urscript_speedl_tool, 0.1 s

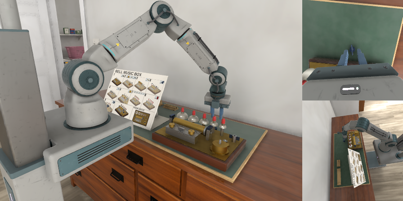R 329 365 874, 16 95 26, 85 0 -52, 28. Base. Camera 462, 0 31 95, 100 0 0

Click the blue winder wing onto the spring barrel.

speedl(in_tool([-0.001, 0.000, 0.036, 0.00, 0.00, 0.00]), a=5)
rq_move(189)
set_base([0.000, 0.000, 0.00])
